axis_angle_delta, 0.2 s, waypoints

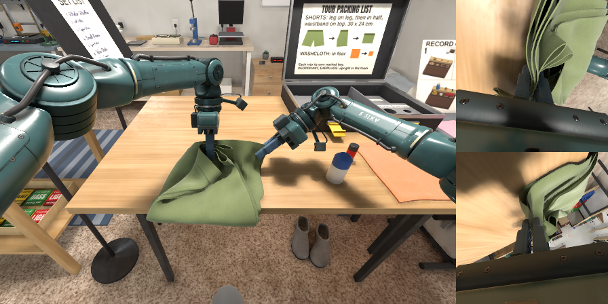R 547 -89 847, -17 75 -64, -96 1 27, 5. L 545 48 847, -26 0 -97, -97 0 26, 8. Base. Head 0 38. Camera 116 0 1188, 79 0 -62, 0 -100 0

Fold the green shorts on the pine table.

right position: 0.4 -0.1 -1.1; rotation: -0.01 1.00 -0.01 1.5; gripper: 0.6
left position: 0.4 0.0 -1.1; rotation: 0.32 0.95 -0.02 1.6; gripper: 0.4
base: 0.0 0.0 0.0
head: 0.1 0.0
